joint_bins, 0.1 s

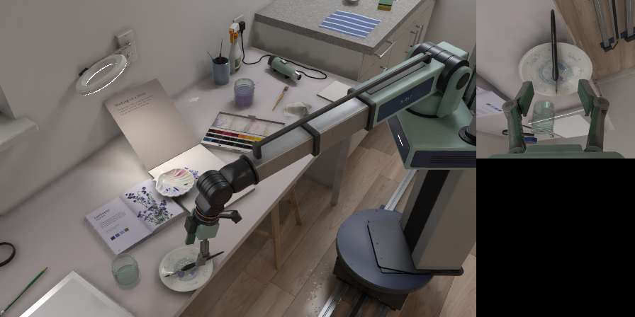R joints -34 84 165 163 -2 -66 7, 763 463 79, 27 14 -95, -45 89 0, 67. Torso joints 642. Base. Camera 626 1159 1056, 2 -74 -67, -100 -2 -1

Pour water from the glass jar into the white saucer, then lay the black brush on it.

127 131 123 123 126 130 129 255 128 128 128 128
